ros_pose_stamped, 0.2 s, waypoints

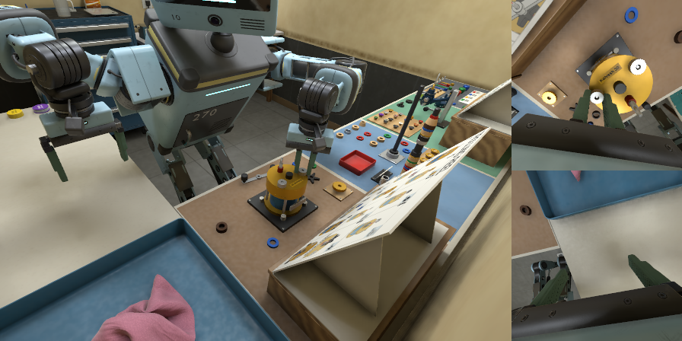R 295 -439 211, 0 0 -100, 0 -100 0, 110. L 512 5 130, 0 0 -100, -80 -60 0, 23. Base. Camera 862 -513 577, -57 55 -61, 66 75 6
right_pose: {position: {x: 0.2948, y: -0.4390, z: 0.2108}, orientation: {x: -1.000, y: 0.000, z: -0.001, w: 0.000}}
right_gripper: {position: 0.1100}
left_pose: {position: {x: 0.5124, y: 0.0047, z: 0.1296}, orientation: {x: 0.895, y: -0.446, z: -0.001, w: 0.001}}
left_gripper: {position: 0.0227}
base: {forward: 0.0000, left: 0.0000, turn_left: 0.000}

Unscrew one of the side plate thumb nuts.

right_pose: {position: {x: 0.2946, y: -0.4391, z: 0.2107}, orientation: {x: -1.000, y: 0.000, z: 0.000, w: 0.000}}
left_pose: {position: {x: 0.5118, y: 0.0040, z: 0.1296}, orientation: {x: 0.938, y: -0.346, z: -0.001, w: 0.001}}
left_gripper: {position: 0.0126}
base: {forward: 0.0000, left: 0.0001, turn_left: 0.000}
